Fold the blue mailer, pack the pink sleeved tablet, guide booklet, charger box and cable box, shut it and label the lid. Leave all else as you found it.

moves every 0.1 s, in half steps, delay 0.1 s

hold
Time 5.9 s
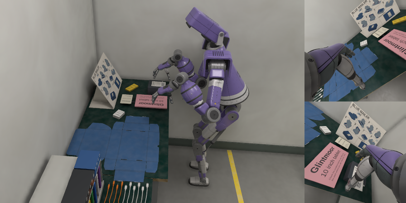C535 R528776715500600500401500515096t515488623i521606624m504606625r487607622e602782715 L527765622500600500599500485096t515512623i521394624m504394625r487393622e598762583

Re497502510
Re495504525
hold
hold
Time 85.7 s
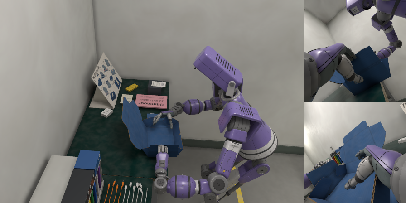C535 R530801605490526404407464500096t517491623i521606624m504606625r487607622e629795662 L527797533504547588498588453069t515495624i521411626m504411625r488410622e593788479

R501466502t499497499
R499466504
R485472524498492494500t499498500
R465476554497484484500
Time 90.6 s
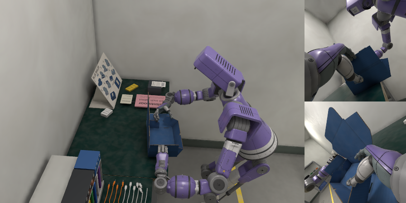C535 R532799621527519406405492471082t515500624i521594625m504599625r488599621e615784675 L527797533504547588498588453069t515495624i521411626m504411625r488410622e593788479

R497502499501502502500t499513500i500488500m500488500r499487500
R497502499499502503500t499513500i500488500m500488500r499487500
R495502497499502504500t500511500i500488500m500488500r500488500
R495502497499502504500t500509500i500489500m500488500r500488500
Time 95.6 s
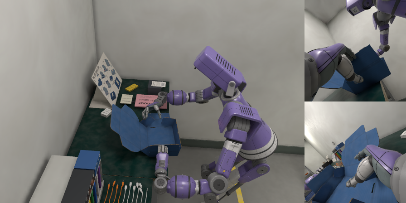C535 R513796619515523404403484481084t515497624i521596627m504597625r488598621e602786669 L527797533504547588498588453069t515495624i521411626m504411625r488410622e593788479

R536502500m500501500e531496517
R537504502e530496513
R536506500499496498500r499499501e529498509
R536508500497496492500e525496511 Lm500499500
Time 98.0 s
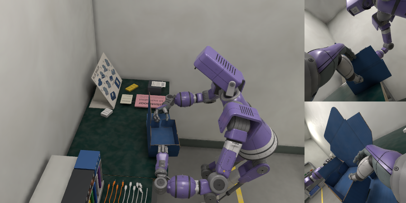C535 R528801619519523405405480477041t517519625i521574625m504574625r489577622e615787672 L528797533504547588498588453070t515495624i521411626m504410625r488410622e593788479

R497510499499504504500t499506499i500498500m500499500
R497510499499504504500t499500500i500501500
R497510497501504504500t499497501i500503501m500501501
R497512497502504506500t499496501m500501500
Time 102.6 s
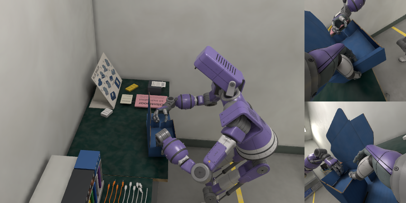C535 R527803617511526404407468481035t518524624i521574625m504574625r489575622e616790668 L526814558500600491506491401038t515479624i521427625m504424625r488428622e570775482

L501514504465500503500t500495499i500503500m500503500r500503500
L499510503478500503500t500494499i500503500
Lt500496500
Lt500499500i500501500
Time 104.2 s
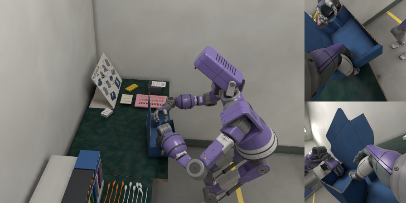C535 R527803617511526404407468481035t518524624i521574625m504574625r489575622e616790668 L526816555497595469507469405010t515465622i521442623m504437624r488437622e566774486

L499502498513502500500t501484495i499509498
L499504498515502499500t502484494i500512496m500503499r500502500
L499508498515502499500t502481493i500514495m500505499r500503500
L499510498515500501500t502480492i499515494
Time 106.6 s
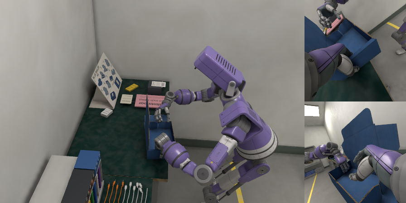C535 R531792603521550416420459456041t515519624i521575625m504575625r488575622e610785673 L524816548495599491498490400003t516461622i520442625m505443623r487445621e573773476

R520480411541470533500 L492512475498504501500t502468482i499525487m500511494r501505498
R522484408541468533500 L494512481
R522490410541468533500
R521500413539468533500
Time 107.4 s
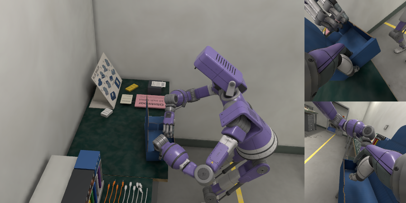C535 R540791568511595470471474408041t515519624i521575625m504575625r488575622e580779661 L523816545494599491495490401003t517461622i521442625m506443623r487445621e573772475

R510520425526480521500
R503518440515490512500
R499514460504496505500
R497508480
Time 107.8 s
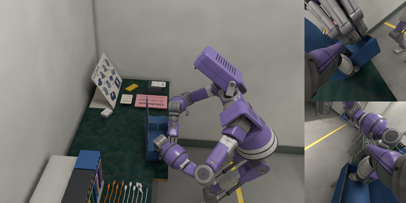C535 R542796553499599490488490401041t515519624i521575625m504575625r488575622e568778646 L523816545494599491495490401003t517461622i521442625m504443623r487445621e573772475

hold
hold
hold
R496502512500488500500 L496520495502488499500t499474488i499519492m501509495
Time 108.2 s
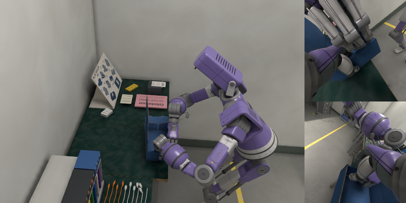C535 R542797551499599489489489401041t515519624i521575625m504575625r488575622e568778644 L523816545494599491495490401003t517461622i521442625m504443623r487445621e573772475

R495506523500480500500 L494526500506480500500t497479491i499517493m501508496r501504498
R496516518500484500500 L494530500504484499500t502476489i498515494m501503499r501503499
R496524508 L497530497t502477489i496512495m500502500r500502499
R496526501 L496528495t502477490i497510496m500501501r500501500
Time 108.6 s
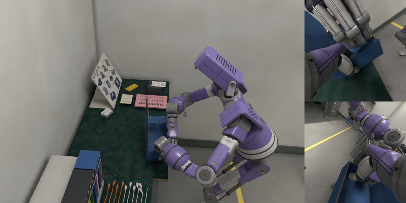C535 R542799554499599489499489401041t515519624i521575625m504575625r488575622e568778646 L522817546495600493504493400003t516463623i523445624m504445622r488445621e575773475

R496524501 L497528497t502479491i498510496
R497522505 Lt502480492i499510496m500502500
R498528507 Lt502481492i500509496
R496534508 Lt502481493
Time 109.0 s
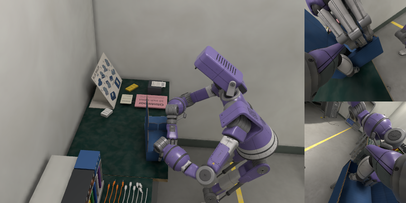C535 R542801554499599488499488401041t515519624i521576625m504574624r488575622e570779647 L522819546495600493504493400004t516463623i521444624m504443623r488444621e575774475

R497538510i500499501m500501501 Li500509497m500502499
R497538510m500502501 Lt502482493
hold
Ri499496501
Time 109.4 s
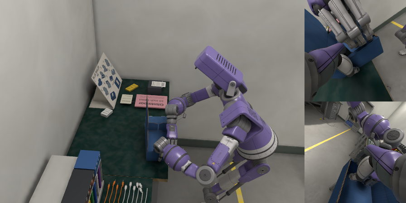C535 R542801555499599485499485401043t515519624i521578625m504575625r488575622e571780648 L522819546495600493504493400004t516463623i521444624m504443623r488444621e575774475

Ri499495501m499501501
Ri499494501
Ri499493501
R497534503m500500501 Lt502477491i499511496m500503499
R498524501i500492501 Lt505465481i498518491m500507497r500505498
R497512499 Lt505463479i498520490
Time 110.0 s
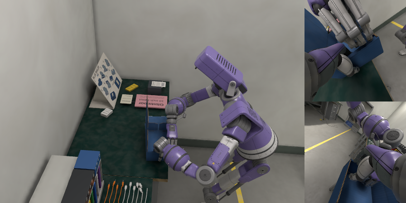C535 R542801555500599484499484401043t515519624i521578625m504575626r488575622e572780648 L522819546495600493504493400004t516463623i521444624m504443623r488444621e575774475

R496492501510504499500i500492501 Lt505461478i496522490m501509497
R494472515504506501500m500501500 L503514497i493519491m501508497r501505498
R482456559488516502500i500496499 L501504497500500500500i496521490m501509496
R470452605479528501500i500503499m500500499 L501494497
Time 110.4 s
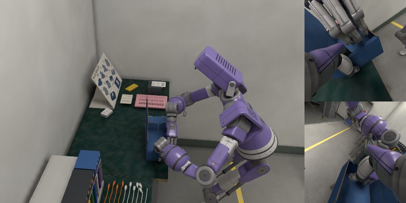C535 R541797557499599486496486401039t515519624i521570627m504575626r488575622e570778648 L522819546495600493504493400003t516462623i522444624m504444624r487444621e575774475

R473464632489540499500i500505499 L501492497i498523488
R482476635505548496500
R485484638513554494500
R485486638515556493500i500501500
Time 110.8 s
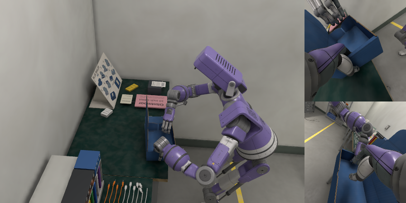C535 R536790584495598482466481408041t515519624i521574625m504575625r488575622e583774669 L522818545495600493504493400003t516462623i521444625m504443624r487444621e576773474

R484492634515554493500e565442575
R480498634513556494500
R468510625510558492500
R457524622508564491500
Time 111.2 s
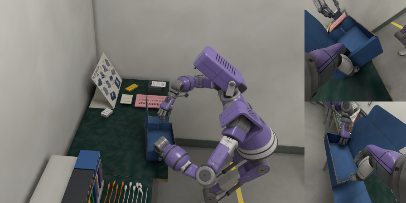C535 R532789613495600493431491428041t515519624i521575625m504575625r488575622e597763685 L522818545495600493504493400003t516462623i521444625m504443624r487444621e576773474

R451530618508564491500
R449534610508564491500
R431548583507560489500
R414564546504552486500
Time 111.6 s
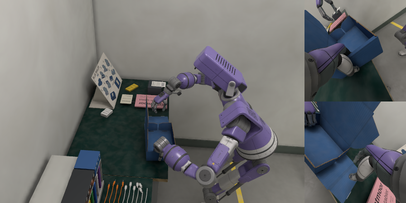C535 R522795637500600499406500466041t515519624i521575625m504575625r488575622e604758690 L522818545495600493504493400003t516462623i521444625m504443624r487444621e576773474

R405576519504544486500
R417576503504534486500
R447568495504520492500
R478560491
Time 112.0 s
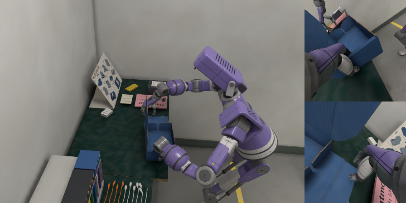C535 R506808642509600499401509493041t515519624i521575625m504575625r488575622e591769679 L522818545495600493504493400003t516462623i521444625m504443624r488444621e575773474

R497548491
R502536493
R509520497
R518508498
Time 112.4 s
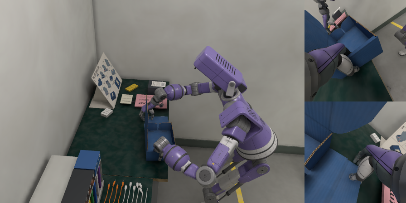C535 R503819640510599500401510497041t515519624i521575625m504575625r488575622e590773675 L522818545495600493504493400003t516462623i521444625m504443624r488444621e576773474

R525504500 L500500500500502500500
R527504499
R528504501 L501500502500504500500
R528504501m501498500 L501500502500506500500
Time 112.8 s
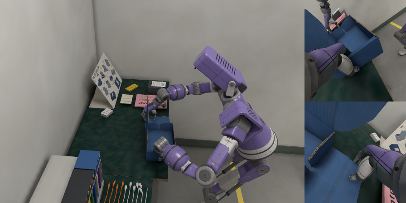C535 R508819640509600500400509497043t515519624i521576626m503577625r488575622e593773677 L522818545495600493503493400003t516462623i521444624m504443624r488444621e575773474

R530506502i500498500m501497500 L498500501500508500500
R530506502m501496500e518490517 L498500501498508501500
R532506500 L501500502498506501500
R529506499m501495499 L501500502500506500500
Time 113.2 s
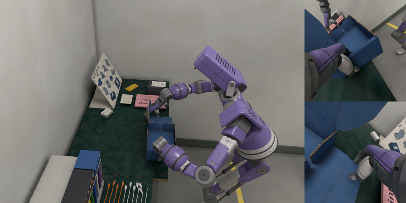C535 R513818641509600500400509497043t515519624i521576626m504577626r488575622e597772680 L522818545495600493497493400003t516462623i521444624m504444624r488444621e574773475

R520506497i500497499
hold
Rm500496499
Ri501498500
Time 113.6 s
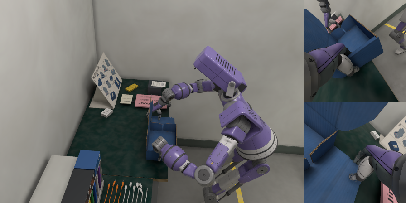C535 R516819642509600500400509497041t515519624i520575625m504575625r488575622e600771682 L522818545495600493494493400003t516462623i521444624m504444624r488444621e574773475

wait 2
Re500508494
Re505524484
Ri501499501e508536474
Re507540472
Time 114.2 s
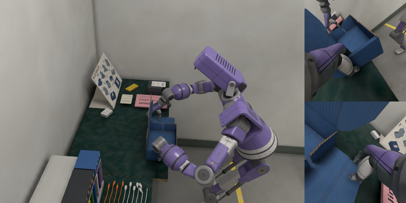C535 R516819641509600500400509497041t515519624i521574625m504575625r488575622e600773681 L522818545495600493494493400003t515462623i521444624m504444624r488444621e574773475

R503502497t500497500i501503501m500501500r500503500e507540470 Lt505471486i499517492m500508496r500504498
R499494498t500491500i501510500m500507500r500509500e497524480 L499508498500500500500t501489496i500506498m500503499r500501500
R497480499499496498500t500486500i501518500m500515500r500514500 L497512497t500501500i501500500m500499500r500499500
R502462499500486500500i500515499 L497506497t500501500i501499500r500499500
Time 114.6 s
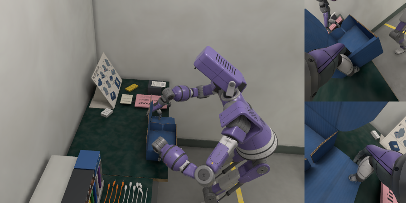C535 R516818641510600500401510497051t515513624i522580626m504579625r488581622e602780676 L522819545495600494494493400005t515463623i520444625m504443624r487443622e574773476

R515454499499474503500i499506499m500508500 L499496496t500501500i500498500m500498500r500498500
R534462499497456505500i499499500m500502500 L499492496t500501500i500498500m500497500r500497500
R550472498496442508500 L499488498t500506500i500494500m500494500r500493500
R559480499497436510500i500499500 L500488500t500513500i500487500m500488501r500490500
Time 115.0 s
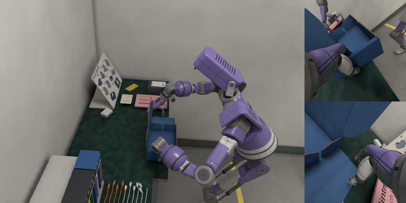C535 R520809641507600501404507473070t515504624i521590625m504589625r488590622e604775680 L522818545495600493494493400010t516466623i521441625m504440624r487440622e574773475

R559480499493436511500 L500486500m500490501r500490500
R559482501486440513500 L500480500t499507501i500494501
R559482501479444518500 L500468500
R562482502470450523500e573458522 L500444500r500499500
